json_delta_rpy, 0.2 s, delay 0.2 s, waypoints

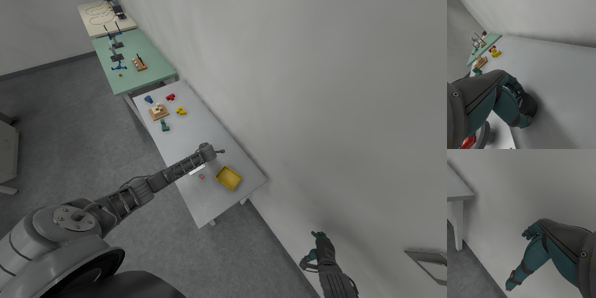R 413 -268 122, -1 0 -100, 100 0 -1, 96, tips 15 -12 123, 21 106 124, 4 106 125, -13 107 122. L 531 410 21, 0 0 -100, -52 -85 0, 51, tips 15 -13 124, 24 -79 125, 6 -79 125, -10 -40 63. Base. Head 37 59. Camera 214 41 875, 41 31 -86, 60 -80 0

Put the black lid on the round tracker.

{"right": {"position": {"x": -0.1, "y": -0.2, "z": 0.7}, "rotation": {"roll": -0.3, "pitch": -0.3, "yaw": 0.0}}, "left": {"position": {"x": 0.0, "y": 0.0, "z": 30.0}, "rotation": {"roll": 0.0, "pitch": 0.1, "yaw": -0.2}, "grip": 0.39, "thumb": {"thumb_x": 1.0, "thumb_y": -19.7, "thumb_z": -3.1}, "index": {"index_x": -1.0, "index_y": 11.2, "index_z": -2.1}, "middle": {"middle_x": 0.0, "middle_y": 10.0, "middle_z": -2.0}, "ring": {"ring_x": 0.0, "ring_y": 0.0, "ring_z": -4.1}}, "head": {"pan": -0.2, "tilt": 0.0}}
